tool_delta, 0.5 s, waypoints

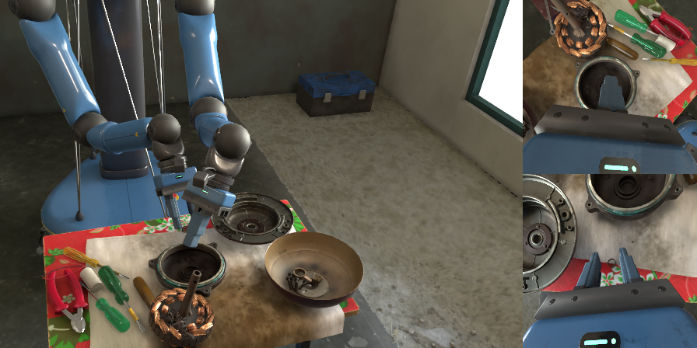R -112 799 1012, 30 82 -49, -85 0 -52, 35. L -86 734 868, -32 82 -48, -83 0 55, 0. Camera 834, 4 54 84, 100 -8 0

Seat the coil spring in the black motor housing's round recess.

R492500510 L500500500500500500501
